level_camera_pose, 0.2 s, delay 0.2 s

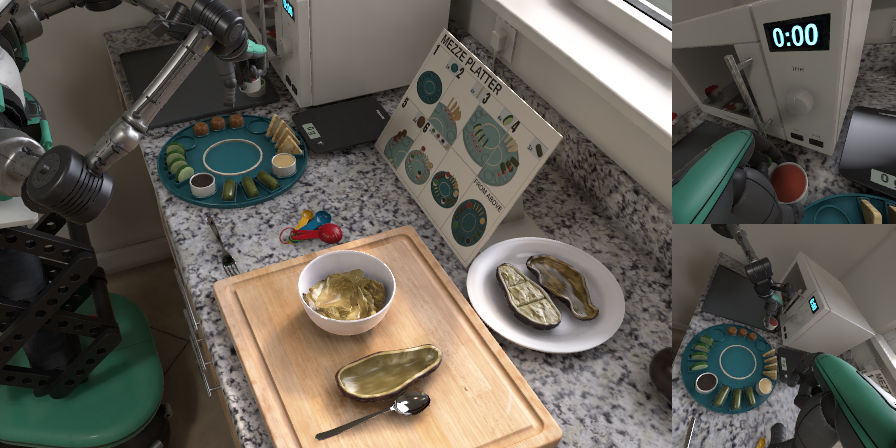R -178 683 1087, 0 100 -1, 12 1 99, 29, tips 16 16 107, 16 78 108, 6 43 75, -10 41 66, -21 39 59. L -204 866 1454, 39 91 -15, -36 0 -93, 31, tips 15 -15 125, 15 -76 126, 7 -45 62, -10 -42 56, -22 -42 51. Base. Camera 973, 0 67 74, 100 0 0
R455671522500600499512501599029t500500500i500500500m500500500r500500500l500500500 L449717613539591485464500407031t500500500i500500500m500500500r500500500l500500500 B500500500

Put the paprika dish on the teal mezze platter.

R455671522500600500512500599029t500501500r500500499 L453726599537591480453500412015t501484498i502516497m500501500
